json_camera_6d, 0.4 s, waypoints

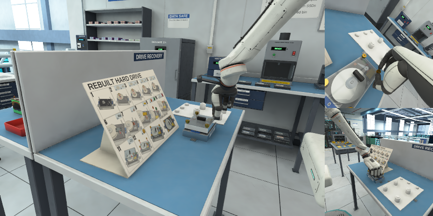R 249 46 915, -3 94 34, 19 -33 92, 8, tips 24 46 154, 25 88 157, 9 62 105, -14 57 94, -30 55 84. Base. Camera 369, 4 -95 -31
{"arm": {"position": [0.249, 0.046, 0.915], "rotation": [-0.982, -0.093, 0.166, 0.188, -0.331, 0.925], "gripper": 0.008, "thumb": [0.024, 0.046, 0.154], "index": [0.025, 0.088, 0.157], "middle": [0.009, 0.062, 0.105], "ring": [-0.014, 0.057, 0.094], "little": [-0.030, 0.055, 0.084]}, "base": [0.000, 0.000, 0.000]}

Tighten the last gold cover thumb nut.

{"arm": {"position": [0.249, 0.046, 0.915], "rotation": [-0.982, -0.093, 0.166, 0.188, -0.331, 0.925], "gripper": 0.000, "thumb": [0.025, 0.058, 0.150], "index": [0.027, 0.075, 0.151], "middle": [0.009, 0.062, 0.101], "ring": [-0.014, 0.058, 0.091], "little": [-0.030, 0.056, 0.081]}, "base": [0.000, 0.000, 0.000]}
